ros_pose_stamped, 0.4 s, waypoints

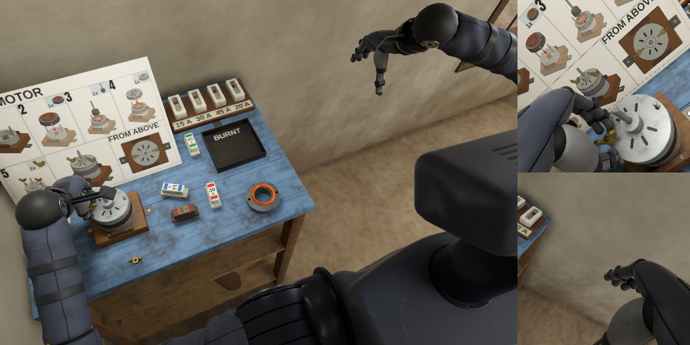R 542 -179 272, 0 0 -100, 100 0 0, 96, tips 15 -12 123, 21 106 124, 4 106 125, -13 107 122, -28 104 102. L 476 521 109, 1 0 -100, -100 -2 -1, 26, tips 15 -27 124, 24 -67 126, 6 -68 126, -10 -40 66, -21 -39 59. Base. Camera 16 292 844, 50 -20 -84, -32 -95 3
right_pose: {position: {x: 0.5424, y: -0.1793, z: 0.2720}, orientation: {x: -0.707, y: -0.707, z: 0.000, w: 0.000}}
right_gripper: {position: 0.0960}
right_thumb: {thumb_x: 0.0149, thumb_y: -0.0121, thumb_z: 0.1231}
right_index: {index_x: 0.0211, index_y: 0.1056, index_z: 0.1242}
right_middle: {middle_x: 0.0039, middle_y: 0.1063, middle_z: 0.1253}
right_ring: {ring_x: -0.0125, ring_y: 0.1067, ring_z: 0.1216}
right_little: {little_x: -0.0282, little_y: 0.1044, little_z: 0.1022}
left_pose: {position: {x: 0.4761, y: 0.5210, z: 0.1087}, orientation: {x: -0.714, y: 0.701, z: -0.002, w: 0.001}}
left_gripper: {position: 0.0256}
left_thumb: {thumb_x: 0.0148, thumb_y: -0.0266, thumb_z: 0.1241}
left_index: {index_x: 0.0242, index_y: -0.0668, index_z: 0.1256}
left_middle: {middle_x: 0.0059, middle_y: -0.0677, middle_z: 0.1257}
left_ring: {ring_x: -0.0101, ring_y: -0.0398, ring_z: 0.0659}
left_little: {little_x: -0.0215, little_y: -0.0393, little_z: 0.0594}
base: {forward: 0.0000, left: 0.0000, turn_left: 0.000}

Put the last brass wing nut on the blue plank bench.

right_pose: {position: {x: 0.5425, y: -0.1793, z: 0.2720}, orientation: {x: -0.707, y: -0.707, z: 0.000, w: 0.000}}
left_pose: {position: {x: 0.4761, y: 0.5211, z: 0.1087}, orientation: {x: -0.713, y: 0.701, z: -0.002, w: 0.001}}
left_gripper: {position: 0.0140}
left_thumb: {thumb_x: 0.0155, thumb_y: -0.0287, thumb_z: 0.1241}
left_index: {index_x: 0.0232, index_y: -0.0569, index_z: 0.1247}
left_middle: {middle_x: 0.0059, middle_y: -0.0577, middle_z: 0.1248}
left_ring: {ring_x: -0.0101, ring_y: -0.0396, ring_z: 0.0658}
left_little: {little_x: -0.0209, little_y: -0.0396, little_z: 0.0592}
